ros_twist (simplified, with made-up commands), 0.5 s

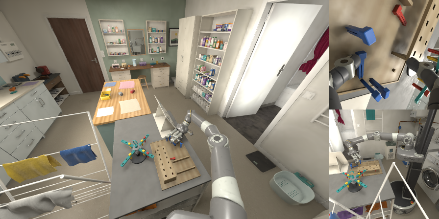R 665 168 936, -52 44 -73, -56 47 68, 81, tips 0 -54 176, 30 123 159, 0 50 178, -30 123 159. Base. Camera 28 170 1739, 80 12 -58, 14 -99 0

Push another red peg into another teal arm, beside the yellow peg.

twist: {linear: {x: -0.062, y: 0.074, z: 0.053}, angular: {x: 0.00, y: 0.01, z: -0.44}}
gripper: {position: 0.081}
thumb: {thumb_x: 0.000, thumb_y: 0.000, thumb_z: 0.000}
index: {index_x: 0.000, index_y: 0.000, index_z: 0.000}
middle: {middle_x: 0.000, middle_y: 0.000, middle_z: 0.000}
ring: {ring_x: 0.000, ring_y: 0.000, ring_z: 0.000}
cmd_vel: {linear: {x: 0.000, y: 0.000}, angular: {z: 0.000}}
